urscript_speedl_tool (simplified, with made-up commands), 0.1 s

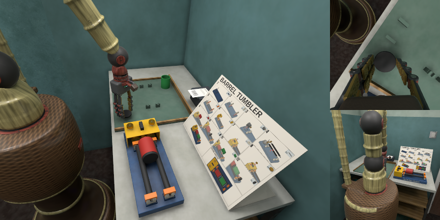R -173 554 684, 1 100 0, 57 0 82, 55. Base. Camera 604, 3 62 78, 100 -4 0

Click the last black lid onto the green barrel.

speedl(in_tool([0.006, 0.098, -0.145, 0.00, -0.01, 0.09]), a=5)
rq_move(167)
set_base([0.000, 0.000, 0.00])
